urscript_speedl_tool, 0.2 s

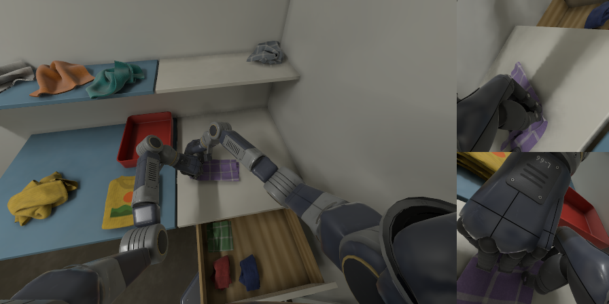R -150 662 455, -2 100 1, -99 -2 14, 29, tips 15 26 124, 21 70 125, 4 70 125, -12 70 122, -27 72 109. L -145 659 376, 7 99 16, -99 5 14, 0, tips 14 -40 125, 22 -49 125, 4 -48 125, -13 -47 122, -28 -49 109. Base. Head -10 52. Camera 1440, 0 79 61, 100 0 0

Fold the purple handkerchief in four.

speedl(in_tool([0.001, -0.001, 0.007, 0.00, 0.00, 0.00]), a=5) # right
rq_move(174) # right
set_thumb([0.000, -0.027, 0.006]) # right
set_index([0.000, 0.010, 0.005]) # right
set_middle([0.000, 0.008, 0.005]) # right
set_ring([0.000, 0.011, -0.003]) # right
set_little([0.000, 0.013, 0.003]) # right
speedl(in_tool([0.000, 0.000, 0.000, 0.00, 0.00, 0.00]), a=5) # left
rq_move(255) # left
set_thumb([0.000, 0.000, 0.000]) # left
set_index([0.000, 0.000, 0.000]) # left
set_middle([0.000, 0.000, 0.000]) # left
set_ring([0.000, 0.000, 0.000]) # left
set_little([0.000, 0.000, 0.000]) # left
set_base([0.000, 0.000, 0.00])
set_head([0.00, 0.00])
